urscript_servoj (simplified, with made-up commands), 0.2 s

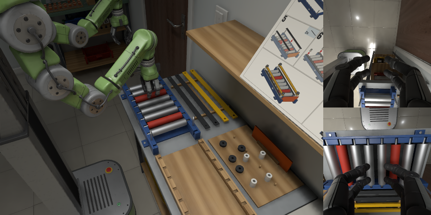R joints -24 4 17 98 107 162 42, 439 -37 126, 1 0 -100, 0 100 0, 31, tips 18 -23 146, 18 23 146, -18 24 146, -18 -23 146. L joints 32 -5 52 69 67 -156 -145, 442 421 170, 0 0 -100, 100 0 0, 33, tips 18 25 147, 18 -25 147, -18 -25 147, -18 25 147. Torso joints 813. Base. Camera 190 -835 799, 25 69 -68, 92 -39 -5
right: servoj([-0.4226, 0.0615, 0.2926, 1.7098, 1.8748, 2.8265, 0.7319])
right: rq_move(193)
right: set_thumb([0.018, -0.023, 0.146])
right: set_index([0.018, 0.023, 0.146])
right: set_middle([-0.018, 0.024, 0.146])
right: set_ring([-0.018, -0.023, 0.146])
left: servoj([0.5535, -0.0839, 0.8989, 1.2065, 1.1669, -2.7202, -2.5278])
left: rq_move(188)
left: set_thumb([0.018, 0.025, 0.147])
left: set_index([0.018, -0.025, 0.147])
left: set_middle([-0.018, -0.025, 0.147])
left: set_ring([-0.018, 0.025, 0.147])
set_torso([0.813])
set_base([0.000, 0.000, 0.0000])

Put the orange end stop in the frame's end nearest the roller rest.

right: servoj([-0.4171, 0.0451, 0.3412, 1.6838, 1.8274, 2.8751, 0.6803])
right: set_ring([-0.018, -0.024, 0.146])
left: servoj([0.5535, -0.0830, 0.8978, 1.2066, 1.1662, -2.7195, -2.5285])
left: set_index([0.018, -0.024, 0.147])
left: set_middle([-0.018, -0.024, 0.147])
left: set_ring([-0.018, 0.024, 0.147])
set_base([0.000, 0.000, 0.0001])
